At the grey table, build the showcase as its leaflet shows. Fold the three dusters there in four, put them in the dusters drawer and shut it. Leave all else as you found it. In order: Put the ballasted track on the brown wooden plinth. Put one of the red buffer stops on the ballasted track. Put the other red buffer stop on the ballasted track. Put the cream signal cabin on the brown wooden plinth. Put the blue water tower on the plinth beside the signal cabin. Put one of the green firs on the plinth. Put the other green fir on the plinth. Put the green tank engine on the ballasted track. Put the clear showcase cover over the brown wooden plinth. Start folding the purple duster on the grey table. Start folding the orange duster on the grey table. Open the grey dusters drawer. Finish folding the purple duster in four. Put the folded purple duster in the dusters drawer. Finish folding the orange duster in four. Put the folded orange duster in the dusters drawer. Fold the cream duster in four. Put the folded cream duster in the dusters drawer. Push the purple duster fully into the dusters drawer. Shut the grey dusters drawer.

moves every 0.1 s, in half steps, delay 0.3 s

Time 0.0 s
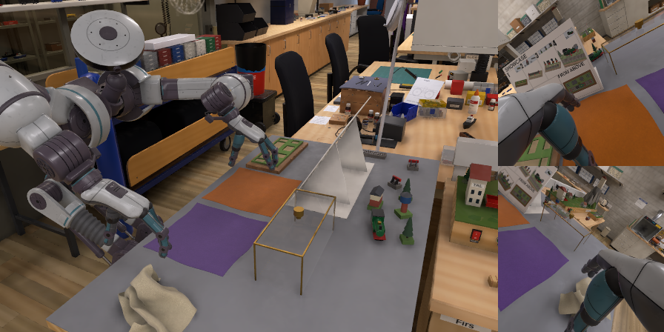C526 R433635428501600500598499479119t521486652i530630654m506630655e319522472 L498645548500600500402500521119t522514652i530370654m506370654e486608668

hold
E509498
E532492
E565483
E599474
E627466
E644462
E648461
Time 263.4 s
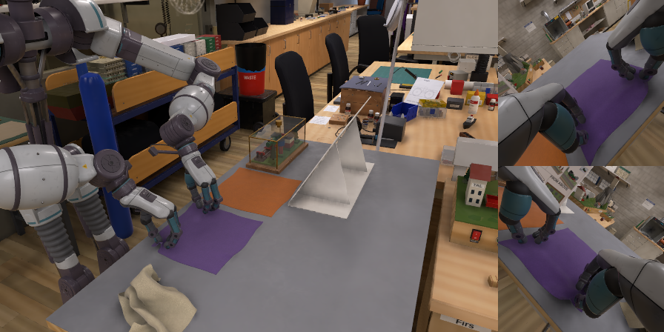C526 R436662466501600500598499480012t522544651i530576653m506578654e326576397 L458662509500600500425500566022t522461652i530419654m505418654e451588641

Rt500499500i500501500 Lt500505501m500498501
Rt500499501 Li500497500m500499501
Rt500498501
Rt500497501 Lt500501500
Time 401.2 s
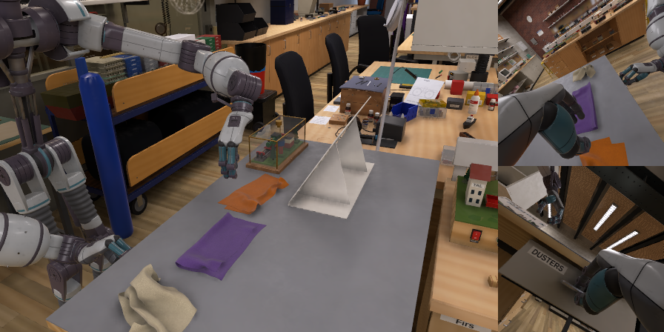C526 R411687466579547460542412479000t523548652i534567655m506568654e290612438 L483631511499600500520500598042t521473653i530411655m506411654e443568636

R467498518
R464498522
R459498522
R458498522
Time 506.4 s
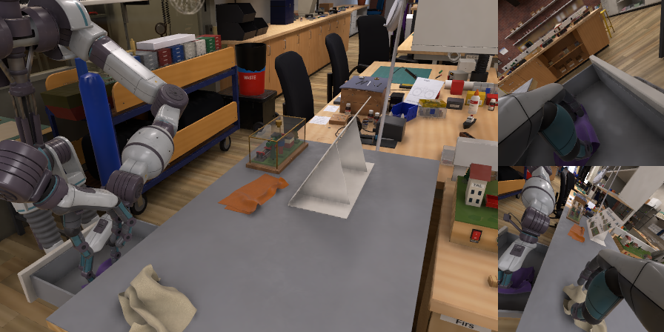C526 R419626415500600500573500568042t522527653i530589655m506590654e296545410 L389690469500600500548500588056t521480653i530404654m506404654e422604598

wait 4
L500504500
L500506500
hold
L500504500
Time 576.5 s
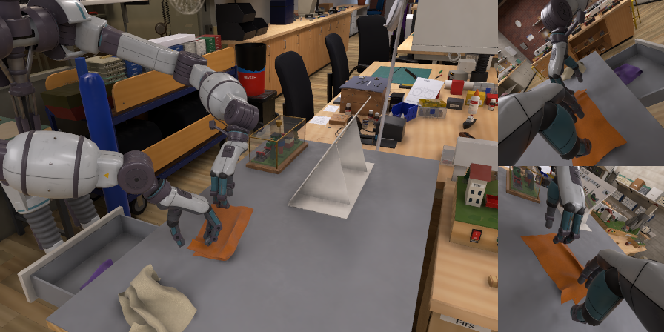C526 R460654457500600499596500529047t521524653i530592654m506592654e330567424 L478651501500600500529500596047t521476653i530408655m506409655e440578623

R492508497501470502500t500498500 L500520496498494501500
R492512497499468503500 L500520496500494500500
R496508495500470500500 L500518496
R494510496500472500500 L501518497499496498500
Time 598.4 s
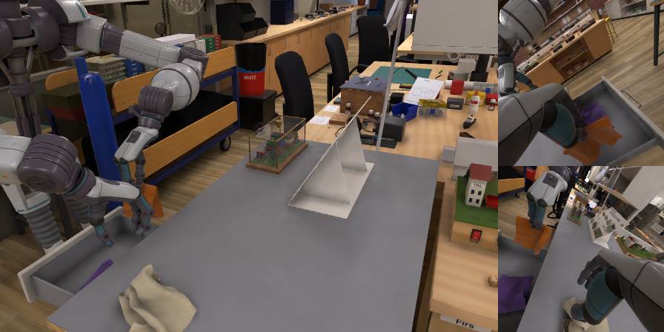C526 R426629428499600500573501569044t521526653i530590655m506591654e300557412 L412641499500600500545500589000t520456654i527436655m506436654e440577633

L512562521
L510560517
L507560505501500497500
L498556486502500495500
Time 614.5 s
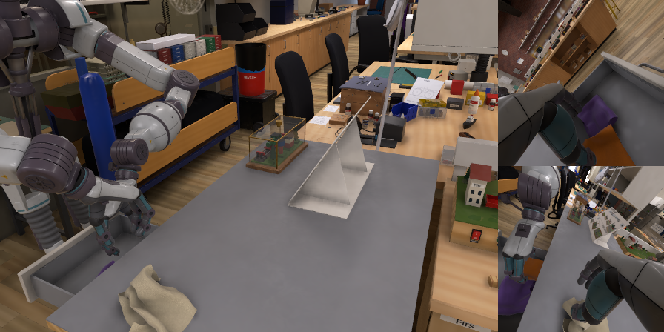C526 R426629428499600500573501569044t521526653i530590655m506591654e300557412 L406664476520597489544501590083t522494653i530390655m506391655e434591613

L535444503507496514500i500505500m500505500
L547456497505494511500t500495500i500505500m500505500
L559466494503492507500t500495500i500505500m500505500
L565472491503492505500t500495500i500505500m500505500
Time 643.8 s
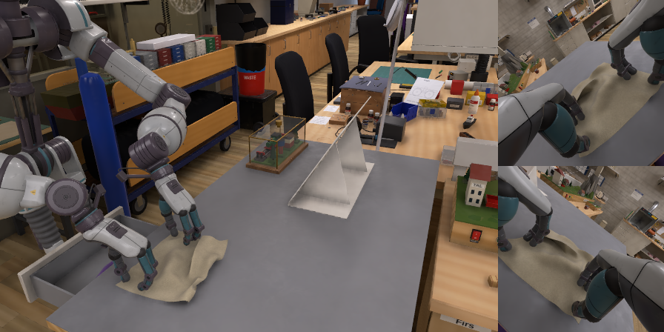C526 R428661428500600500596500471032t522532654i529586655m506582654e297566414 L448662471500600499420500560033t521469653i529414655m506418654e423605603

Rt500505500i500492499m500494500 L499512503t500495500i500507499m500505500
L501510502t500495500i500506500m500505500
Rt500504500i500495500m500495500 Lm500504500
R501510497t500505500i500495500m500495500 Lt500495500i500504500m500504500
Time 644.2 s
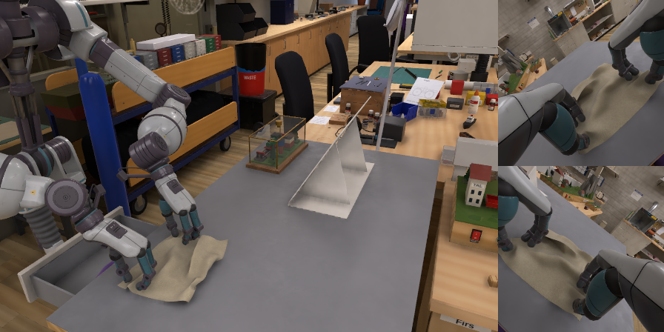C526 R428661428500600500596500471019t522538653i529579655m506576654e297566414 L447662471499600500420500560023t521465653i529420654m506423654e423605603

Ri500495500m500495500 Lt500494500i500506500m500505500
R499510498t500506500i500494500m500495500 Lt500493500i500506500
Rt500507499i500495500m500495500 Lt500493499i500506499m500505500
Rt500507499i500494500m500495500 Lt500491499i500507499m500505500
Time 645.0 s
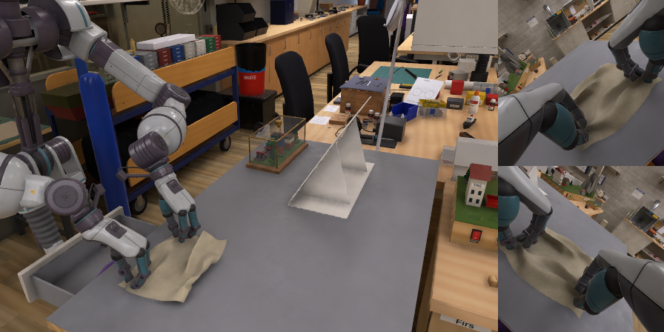C526 R428661428499600500596501471000t522544654i529566655m506564655e297566414 L447662471499600500420499560003t521457654i529432655m505435654e423605603

Rt500513496i500492497m500497498 Lt500496499i500506499m500501500
R499514498t501522493i499486495m500493497 Lt501488496i500507497m501504498
Rt502528490i499482493m501491496 Lt502479493i500512495m501507497
R501512497m501492496 L502512499t503473490i499516493m501509496
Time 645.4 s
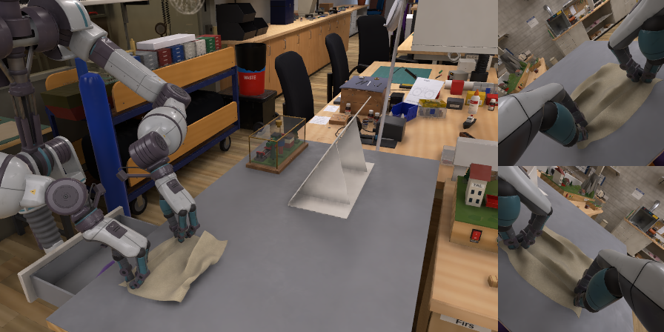C526 R427661428499600500596501471000t522545655i530564655m506562655e297566414 L447662471499600500420499560000t521455654i530436655m505437655e423605603

L504512498i499516494
Lt502475491
hold
hold
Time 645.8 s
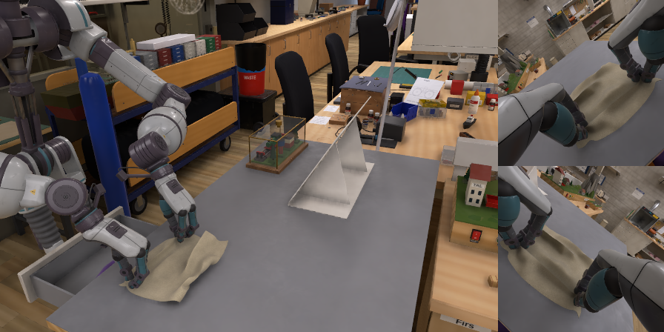C526 R428661428499600500596501471000t522544655i530563655m506560654e297566414 L447662471499600500420499560000t521453654i529436655m506440654e423605603

hold
R499506498 L503506501
R499498498 L503500501
R502490499 L504490500
R502480499 L503480501
R502472499 L503472501
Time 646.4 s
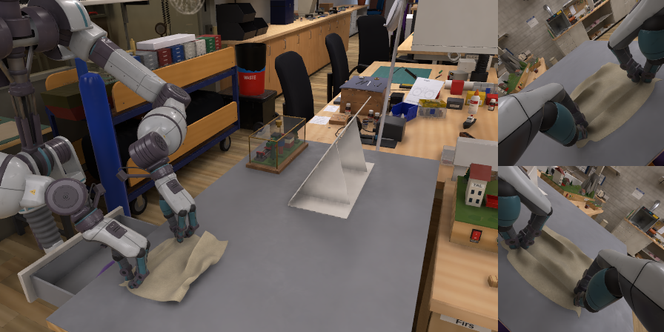C526 R427661428499600500596501471000t522545655i530563655m506560654e297566414 L447662471499600500420499560000t521453654i530436655m506440654e423605603

R502470499 L502470499
R504468498 L505468497
R506468495 L505470497
R505480496 L505482497
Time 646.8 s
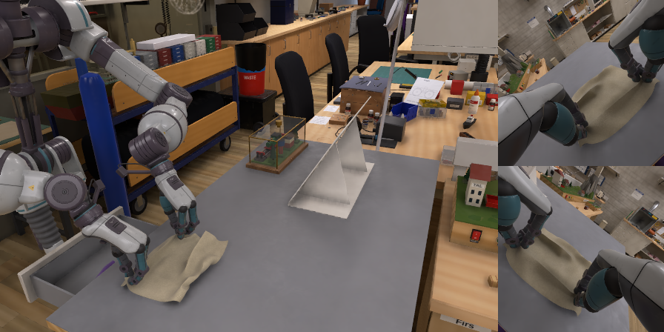C526 R428655427500600500596500471000t522544655i530563655m506560654e296564413 L448656471499600500420500560000t521452653i531436655m506440654e425603603

L502496499
R498504501
hold
hold
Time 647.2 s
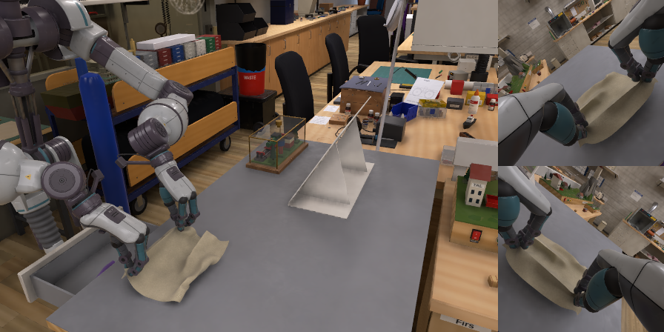C526 R429650427500600500596500471000t522544655i530563655m506560654e296562413 L449652471499600500420499560000t521452653i531436655m506440654e426601602

hold
R500494500 L501492502
R504480500 L504478500e511486499
R509462500 L509460500e515476499
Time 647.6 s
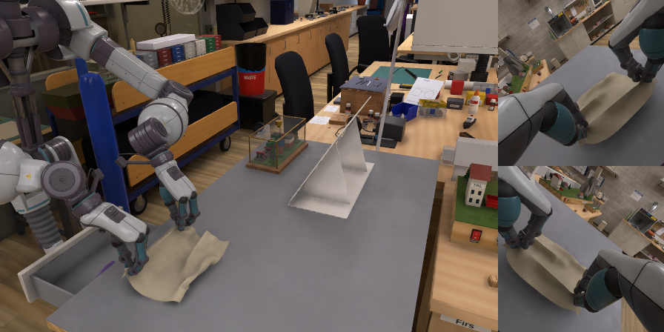C526 R429650427499600500596501471000t522544655i530563655m506560654e296562413 L449652471499600500420499560000t521452653i531436655m506440654e426601602

R511452499 L510454502
R512444501 L512444501
R512442501e506474495 L512440503
R515440504e509474496 L512440503
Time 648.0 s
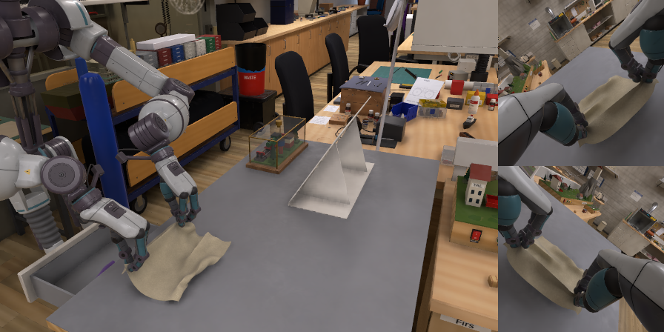C526 R430645427500600500596500471000t522544655i530563655m506560654e296560412 L450646471499600500420499560000t521452653i531436655m506440654e428598602

R515438504e507476497 L516440506
R516440510e508480498 L516438510
R515442513e511482499 L516442515
R516442519e513484498 L516444519
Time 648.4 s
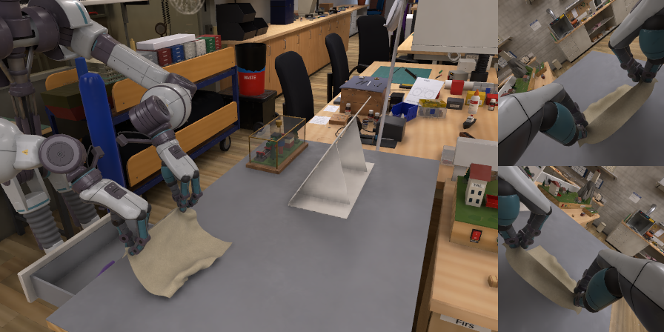C526 R433631428500600500596500471000t522544655i530563655m506560654e297555412 L453632471499600500420500560000t521452653i531436655m506440654e431592602

R516442524e515482499 L516444524
R517446525 L515444526
R519444526 L517442527
R519448531 L516448530
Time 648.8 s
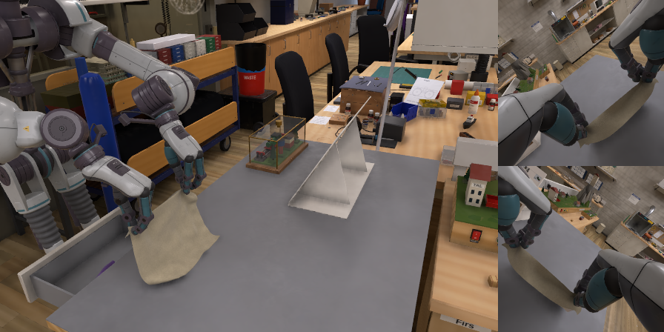C526 R436620430500600500596500471000t522544655i530563655m506560654e300551411 L456621474499600500420499559000t521452653i531436655m506440654e434587605

R516452534 L518452533
R518454538 L521456539e518474533
R519462544 L520462546
R520472550e534488506 L521472552502500499500
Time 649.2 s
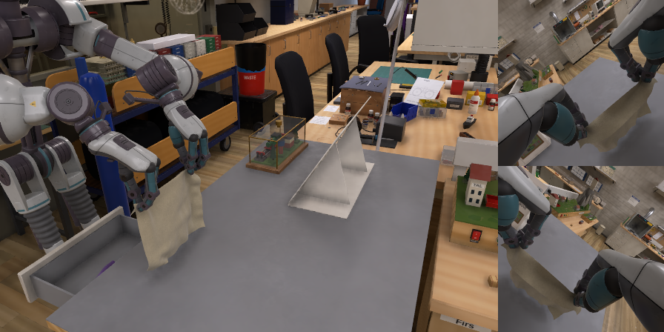C526 R440609436499600500596501471000t522544655i530563655m506560654e304548412 L460610480499600500420499559000t521452653i531436655m506440654e437582609

R521472554 L521472554
R522474556 L522474556
R520482557 L520482557
R520482557 L521484559
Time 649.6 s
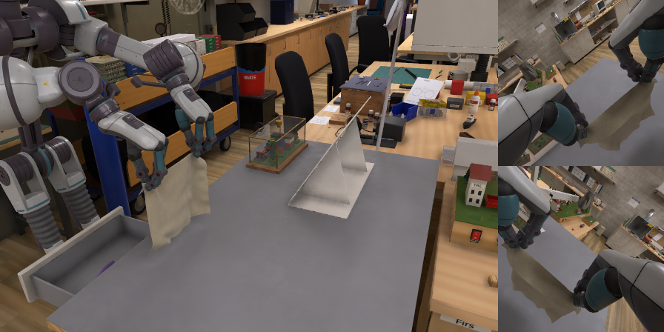C526 R444601446500600500596501471000t522544655i530563655m506560654e311546413 L464603490500600501420500560000t521452653i531436655m506440654e440578618

R519484558 L519484559
R517490558e538494511 L516490557
R512494554e534494510 L514494553
R510496544e528498509 L512498543
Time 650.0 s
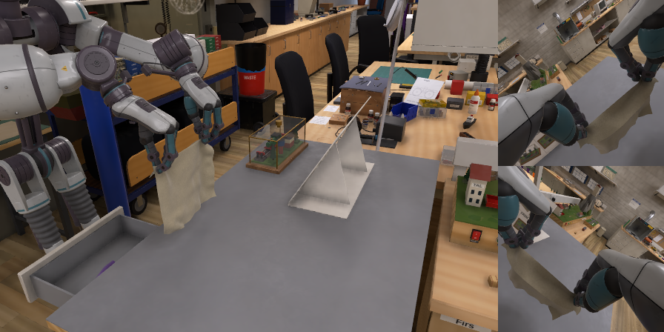C526 R448597457499600500596501471000t522544655i530563655m506560654e319546415 L468598501500600500420500560000t521452653i531436655m506440654e440577629

R508500530e520500508 L507498532
R503504516 L501502517
hold
hold
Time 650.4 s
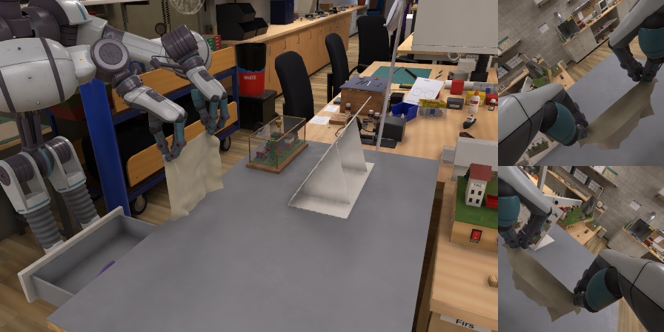C526 R450595468499600500596501471000t522544655i530563655m506560654e325545417 L471597511500600500420500560000t521452653i531436655m506440654e440577637

R499502498
hold
hold
L503500501
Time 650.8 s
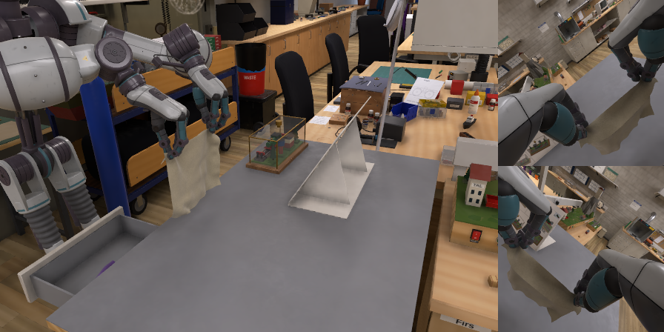C526 R451596469499600500596501471000t522544655i530563655m506560654e326545418 L471597513500600501420499559000t521452653i531436655m506440654e440577638

R500500500 L503498501
hold
hold
hold
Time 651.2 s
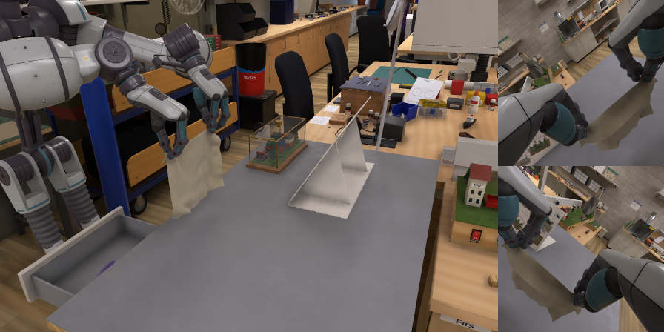C526 R451596469499600500596501471000t522544655i530563655m506560654e326545418 L471597513500600501420499559000t521452653i531436655m506440654e440576638

hold
hold
hold
hold
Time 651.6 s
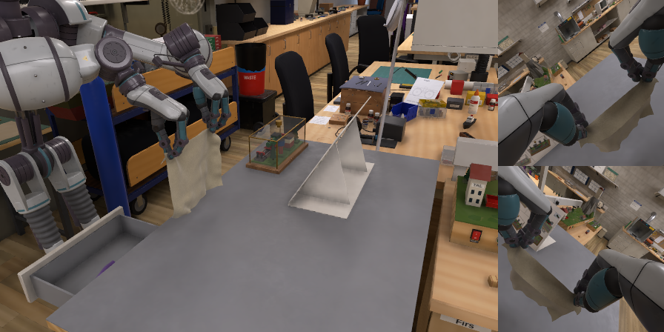C526 R451596469499600500596501471000t522544655i530563655m506560654e326545418 L471597513500600501420499559000t521452653i531436655m506440654e440576638

hold
hold
hold
hold
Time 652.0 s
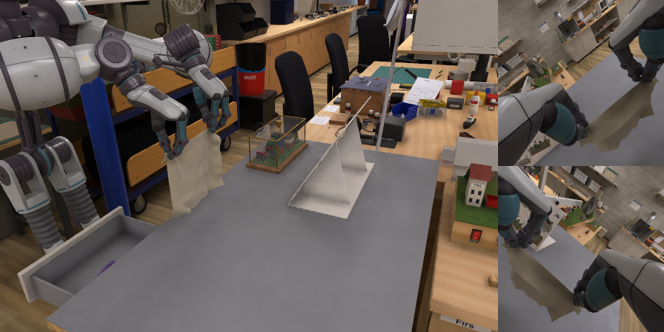C526 R451596469499600500596501471000t522544655i530563655m506560654e326545418 L471597513500600501420499559000t521452653i531436655m506440654e440576638

hold
hold
hold
hold
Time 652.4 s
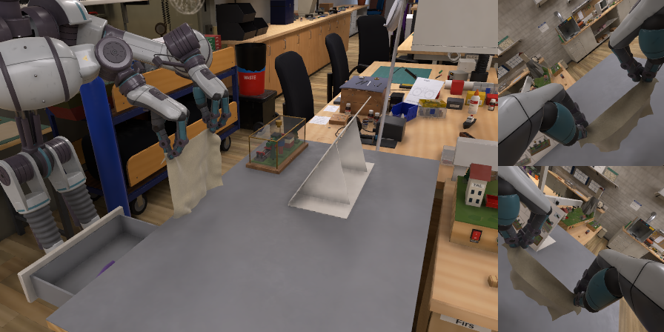C526 R451596469499600500596501471000t522544655i530563655m506560654e326545418 L471597513500600501420499559000t521452653i531436655m506440654e440576638

R491502504 L491502504
R480502509 L480504509
R468504516 L468504516
R460504519499500498500 L458504520e497504526
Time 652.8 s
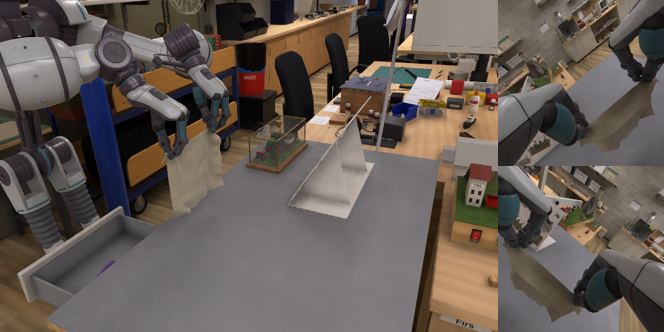C526 R450596470499600500596501471000t522544655i530563655m506560654e326545417 L470597513500600501420499559000t521451653i531436655m506440654e440576638

R454508524 L454506524e494504529
R449508524 L452510525e492508530
R449506524 L452508525498502501500e491510528
R449508524 L449510524e492510526
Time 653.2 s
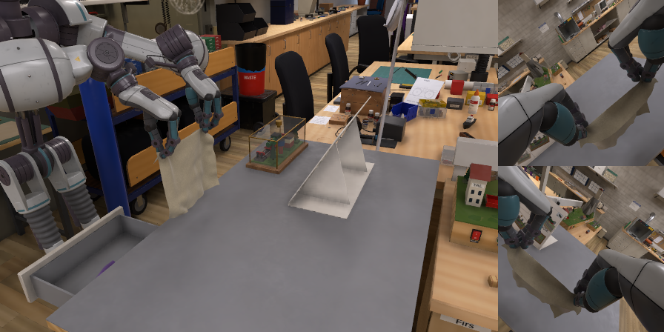C526 R443597473500600500596500471000t522544655i530563655m506560654e321546416 L463598517500600500420500559000t521452653i531436655m506440654e439578643

R449512524 L450510526
R452508525 L451508523
R452514525e478500495 L452514525
R453520522 L454520524
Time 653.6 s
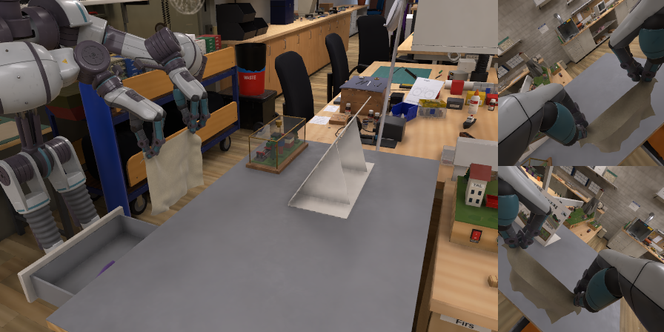C526 R432598478501600500596499471000t522544655i530563655m506560654e315547414 L453600522500600499420501560000t521452653i531436655m506440654e437580649

R457524521 L458524522
R460530519 L460532519
R468536516 L469538515
R477540511 L477542511
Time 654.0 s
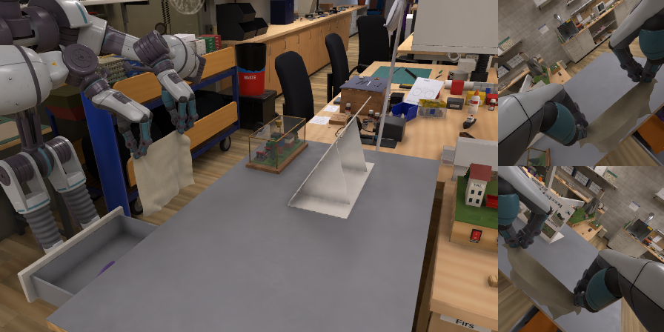C526 R423602483501600500596499471000t522544655i530563655m506560654e310548413 L443603527500600499420500560000t521452653i531436655m506440654e434582653

R487548506 L486548507
R495550503e498518501 L497550504e488516512
R505548497e504516503 L508546498e493512508
R516540492e506514504 L516540492e495510503
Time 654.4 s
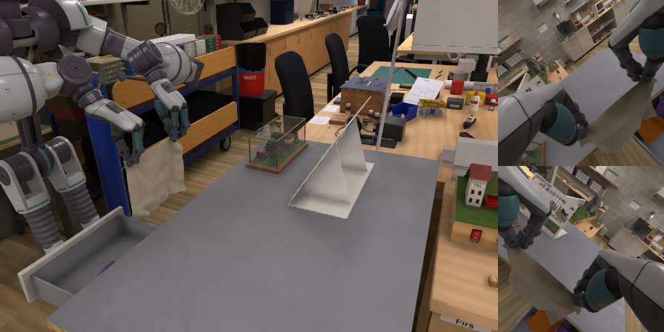C526 R418612486500600500596500471000t522544655i530563655m506560654e308552413 L437613529500600500420500560000t521452653i531436655m506440654e431587657

R529530486e512512506 L526530485
R536520483e514508507 L536522483
R542512478e518504505 L543512479
R548508475e520502506 L549508477
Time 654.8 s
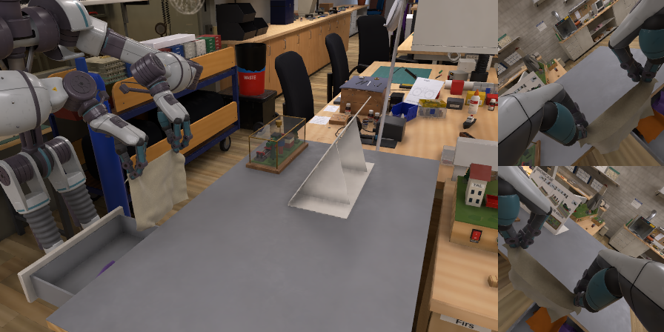C526 R422619484500600500596500471000t522545655i530563655m506560654e309555414 L442620527500600500420500560000t521452653i531436655m506440654e430589657

R551508473e525502506 L551508476
R551506473499500498500e525502506 L552506475
R548510475e523504507 L550508474
R549510477e524504508 L550508474
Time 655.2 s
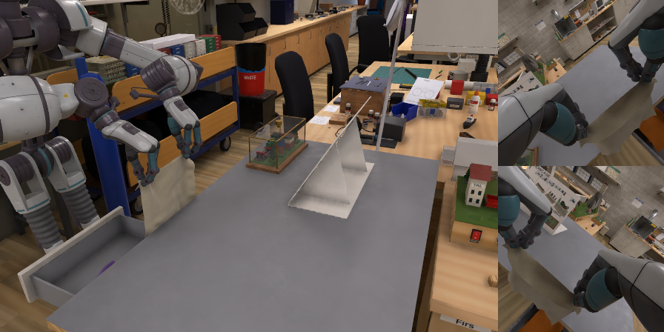C526 R430621479500600500596500471000t522545655i530563655m506560654e314556415 L450622523499600500420500560000t521452653i531436655m506440654e431589653

R550510474e525504510 L549510477
R548516475e527506509 L549516477
R546518476e527508509 L549518477
R549514477e527506509 L550514474
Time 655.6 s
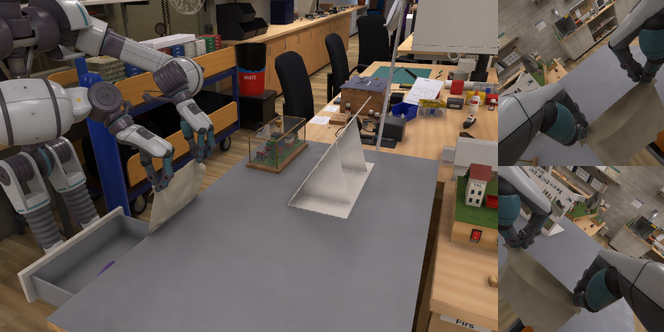C526 R442623474500600500596500471000t522544655i530563655m506560654e319557417 L461625517499600500420499560000t521451653i531436655m506440654e433588648

R551514476e528506511 L548512475
R548518475e528506513 L549516477
R546520476 L547520478
R547520478 L546520476
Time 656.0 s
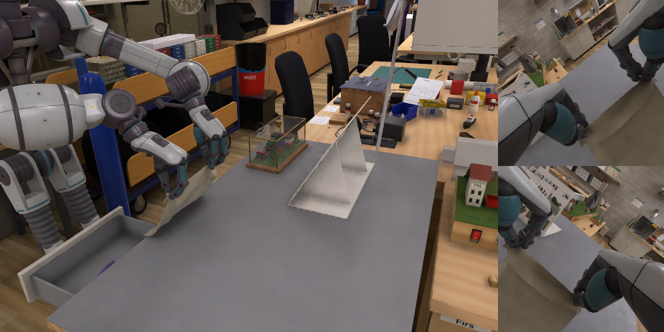C526 R450626469500600500596500471000t522545655i530563655m506560654e325558419 L470627513499600500420499560000t521451653i531436655m506440654e434588643

R544524477 L545524478
R544526477 L545526478
R544526477 L545526478
R545526478 L544524477
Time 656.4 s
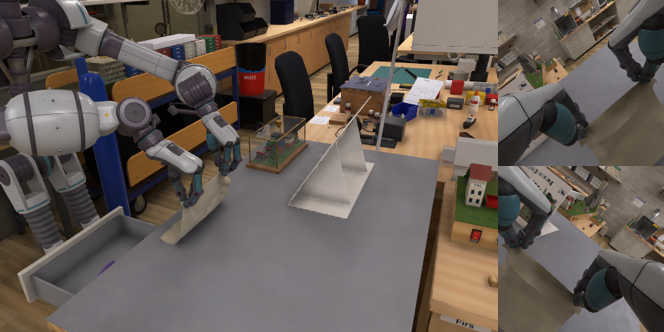C526 R460630465500600500596500471000t522545655i530563655m506560654e331560422 L480632508499600500420499560000t521451653i531436655m506440654e435589636

R544526477e530506517 L544526477
R542528478 L543528479
R541526478 L540528481
R536528483 L536526483e500498473
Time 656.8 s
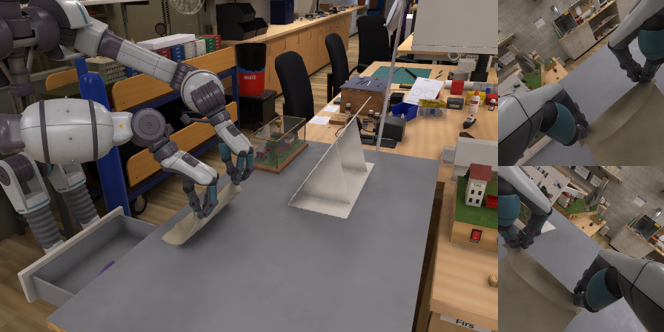C526 R469636460500600500596500471000t522544655i530563655m506560654e338562426 L489637503499600500420499560000t521451653i531436655m506440654e435590630

R528520484 L528520484e502496477
R520516491 L522514490
R510510493 L511510495
hold
